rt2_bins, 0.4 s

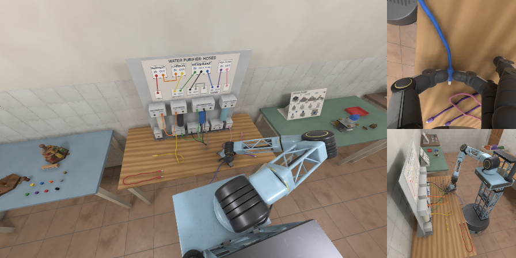R 445 -247 812, 12 -14 -98, 98 17 10, 6, tips 0 -18 159, 30 96 176, 0 11 162, -30 94 177. Base. Head -16 50. Camera 13 182 1887, 62 -18 -77, -28 -96 0

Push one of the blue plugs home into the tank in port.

0 128 128 128 128 128 128 255 128 128 128 128 128 128 128 128 128 128 128 128 128 128 128 128 128
